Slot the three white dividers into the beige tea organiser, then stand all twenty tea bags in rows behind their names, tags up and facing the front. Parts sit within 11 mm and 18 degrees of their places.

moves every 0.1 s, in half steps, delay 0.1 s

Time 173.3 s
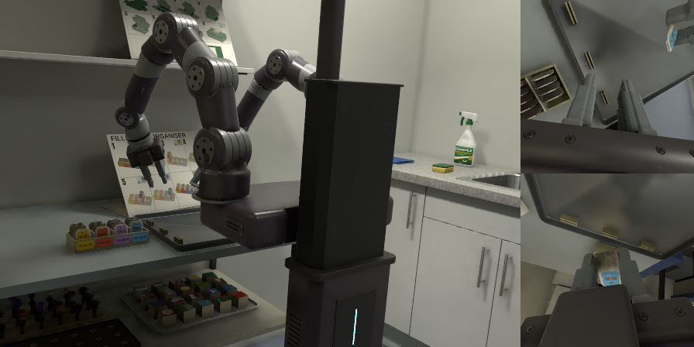C510 R456577636449580468580530448030e521480623 L434567612527586543592464513029e453467556

R459498483481522518500 L537494557517458461500
R480502489490508510500 L533508548512480475500
R494500495 L521508529
L508502511
hold
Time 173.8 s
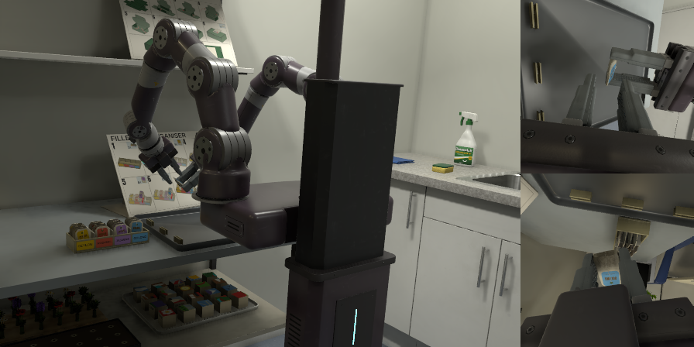C510 R446576632434567467565530431030e518484623 L442566624533571562569437535029e453470559

hold
hold
hold
L504502509501498502500
L507504517504496502500
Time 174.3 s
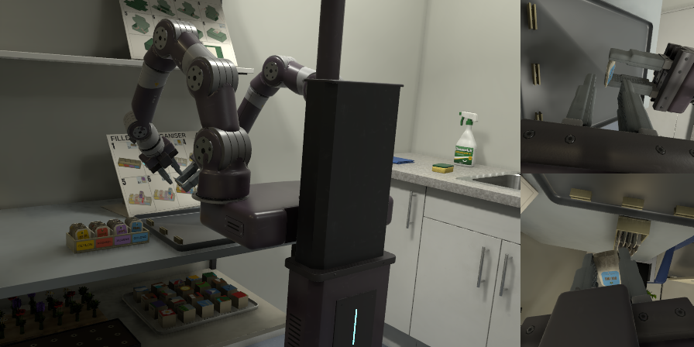C510 R446576632434567467565530431030e518484623 L442566625533571562569437535029e453470559

L508508519504496502500
L507510517502498503470
L507506510501498502500
hold
hold
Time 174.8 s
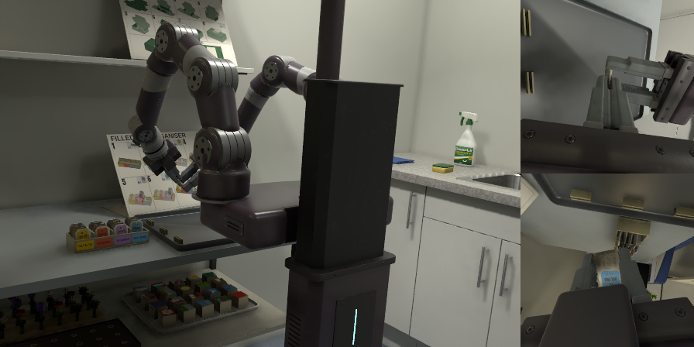C510 R446577633434567467565530431031e518484623 L443568629530570564569437536002e453472562

R500498497501502502518 L503500500
hold
R499498498500500500500
hold
R503496500 L500496497
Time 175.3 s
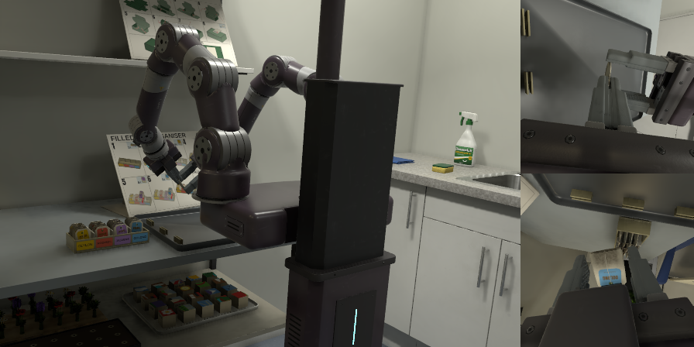C510 R446577632433567467565531430050e518484622 L443569629530570565569437536001e453472562

R515488504502500499500 L495488486500504503500
R527480510503498498500 L492480474497510510500
R546480517514490492500 L486480459492528523500
R562488522524480486500 L479486449486548536500
R565506520531470481500 L474496442483566546500
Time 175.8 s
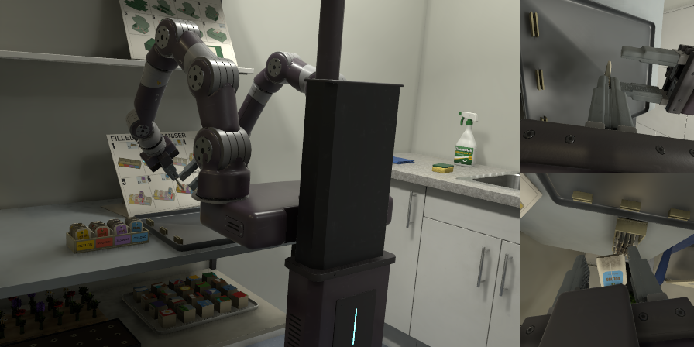C510 R451574635436570468568532434050e521480622 L441566624530574560577444530001e454469559

R558524516533464477500 L470504440481574550500
R546534510533462477500 L466512438478578549500
R533532506529464479500 L465514436478580549500
R521520502520476486500 L464518438480582548500
R510508500510488493500 L465524439480582545500
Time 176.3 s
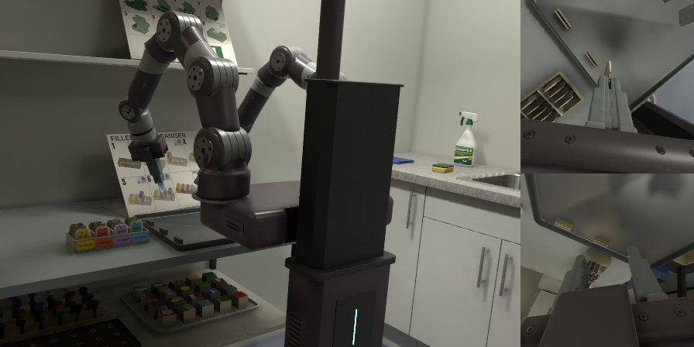C510 R464579638459587474589532466050e523477621 L433567609523593529596483477001e455466557

L465532444481580543500
L468538451483574541500
L476544463487554531500
L484542474491532519500
L492528486496514508500
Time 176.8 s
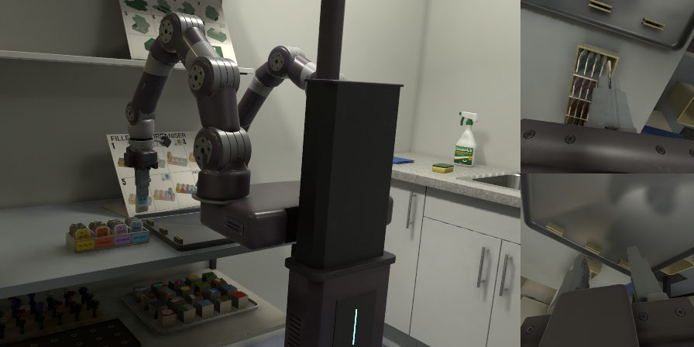C510 R465580638463590475591530472050e522477621 L424576596499600508564507424001e456467559

hold
hold
R503498498 L502498499500500503500
L502498499
hold
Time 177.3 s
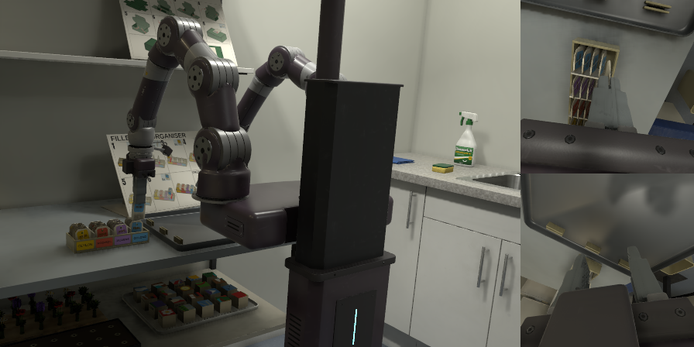C510 R465580638463590475591530472050e522477621 L423580595496600507559508420001e455468560

L502500499
L502510499
L502524499
L502542499
L503556498
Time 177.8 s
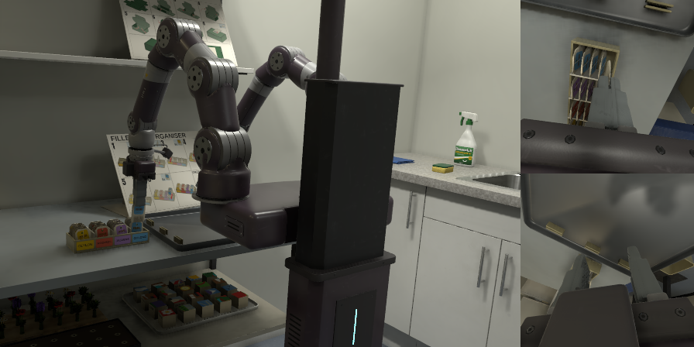C510 R465580638463590475591530472050e522477621 L423583595496600506559508420001e454470561

L502558496
L502548496
L503530498501502502500
L502514499501502502510
L502504499500500500507
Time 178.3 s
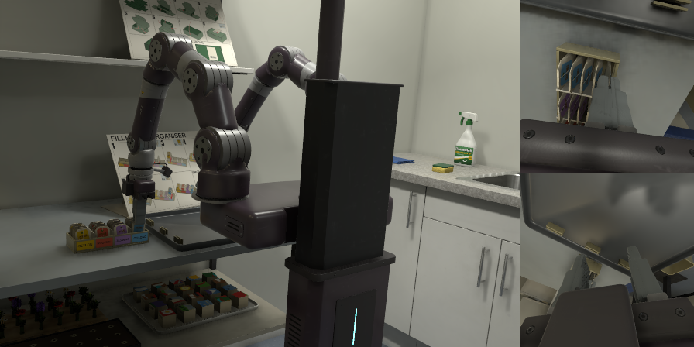C510 R465580638463590475591530472050e522477621 L423596594496600506559508419001e449477566

hold
hold
hold
hold
L502496499
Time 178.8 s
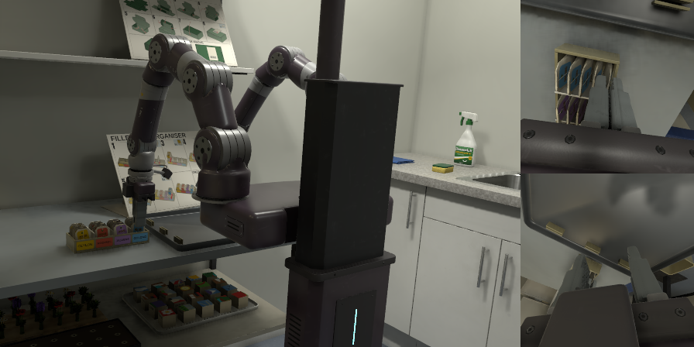C510 R465580638463590475591530472050e522477621 L423596594496600506559507419006e448478567

L502492499
L502482499
L502452499501500502500
L500418503501500502540
L493392507503500505540
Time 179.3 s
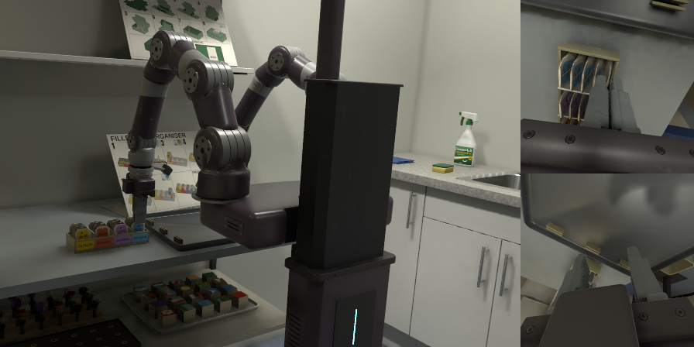C510 R465580638463590475591530472050e522477621 L423592594495600507559508419006e450475565

L488384511505502507539
L486406512506502508500
L488438511505500507500
L493470507502500503500
hold
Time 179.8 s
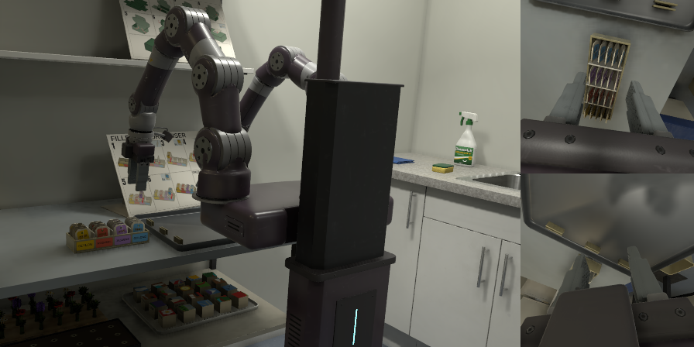C510 R466580638463590475591530472050e522477621 L420568597490599511558515420050e460463554

L500496500
hold
hold
hold
hold
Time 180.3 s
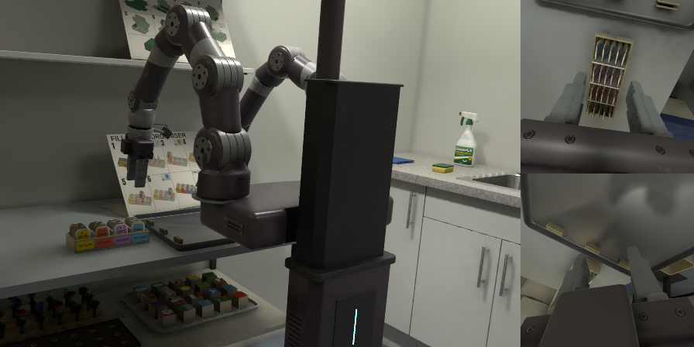C510 R465580638463590475591530472050e522477621 L419567597490599511557515419050e461462554

hold
hold
hold
hold
hold
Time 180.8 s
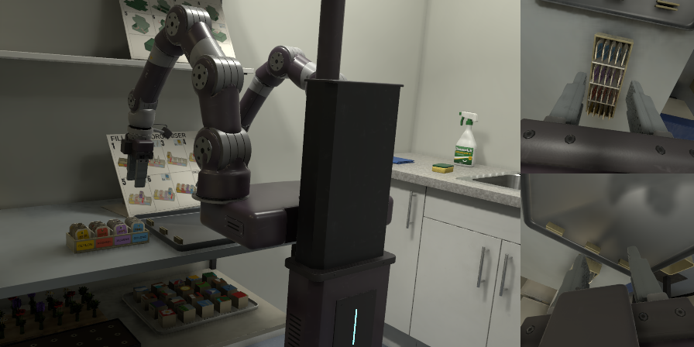C510 R465580638463590475591530472050e522477621 L419567597490599511557515419050e461462554

done
